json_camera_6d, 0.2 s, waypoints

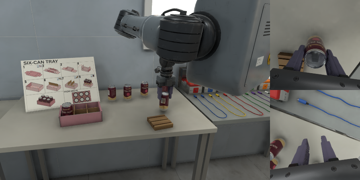R 358 -54 1149, -2 93 37, 66 29 -69, 32. L 167 37 1054, -2 93 36, 96 -9 27, 52. Base. Camera 511, 2 -93 -36
{"right": {"position": [0.358, -0.054, 1.149], "rotation": [0.747, -0.229, 0.624, 0.664, 0.286, -0.691], "gripper": 0.032}, "left": {"position": [0.167, 0.037, 1.054], "rotation": [-0.287, -0.351, 0.891, 0.958, -0.090, 0.273], "gripper": 0.052}, "base": [0.000, 0.000, 0.000]}

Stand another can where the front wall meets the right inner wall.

{"right": {"position": [0.358, -0.055, 1.149], "rotation": [0.747, -0.229, 0.624, 0.664, 0.286, -0.691], "gripper": 0.032}, "left": {"position": [0.122, 0.025, 1.043], "rotation": [-0.286, -0.350, 0.892, 0.958, -0.091, 0.272], "gripper": 0.042}, "base": [0.000, 0.000, 0.000]}
